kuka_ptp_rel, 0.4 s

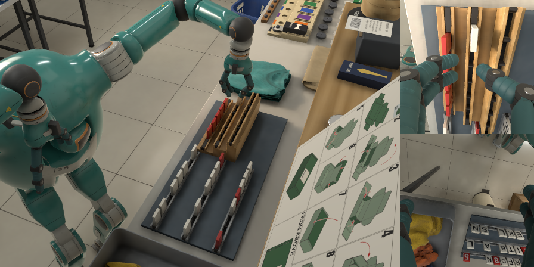R joints 137 67 -60 125 131 -100 -29, 304 -109 250, -1 0 -100, -59 81 1, 126, tips 0 -75 146, 12 74 147, -12 74 147. L joints 137 125 -102 111 -78 99 34, 348 514 128, -2 1 -100, 93 36 -2, 21, tips 0 19 146, 12 -18 147, -12 -19 147. Torso joints 389. Camera 992 -318 963, -50 51 -70, 72 70 0

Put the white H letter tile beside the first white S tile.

L: PTP_REL {A1 -2.75, A2 -6.73, A3 2.11, A4 11.38, A5 3.27, A6 -6.47, A7 17.30}
L: GRIP(21.6)
L: SET_middle({middle_x 0.0, middle_y 0.4, middle_z -1.0})
